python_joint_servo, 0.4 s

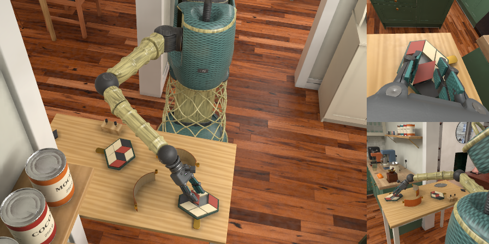R joints 96 35 78 80 108 38 -17, 977 -50 951, 42 58 -70, 82 -58 0, 41. Torso joints 583. Camera 1868 -182 2456, -66 4 -75, 0 100 5
arm.servo_j([1.684, 0.611, 1.354, 1.404, 1.893, 0.656, -0.291])
arm.gripper.move(0.041)
torso.move(0.583)

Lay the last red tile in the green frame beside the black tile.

arm.servo_j([1.681, 0.612, 1.354, 1.402, 1.893, 0.655, -0.293])
arm.gripper.move(0.001)
